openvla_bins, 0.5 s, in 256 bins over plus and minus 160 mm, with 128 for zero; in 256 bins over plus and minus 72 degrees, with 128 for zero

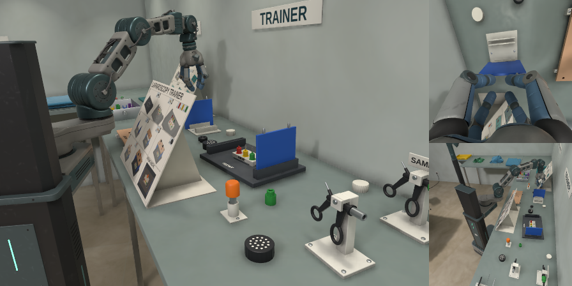R -86 -255 1444, 12 91 40, -89 -8 45, 34, tips 0 -27 157, 26 0 158, 0 26 158, -26 0 158. Base. Camera 390, -5 -95 -30

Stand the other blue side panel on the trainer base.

122 123 142 130 121 123 54 128 128 128 128 128 128 128 128 128 128 128 128 128 128 128
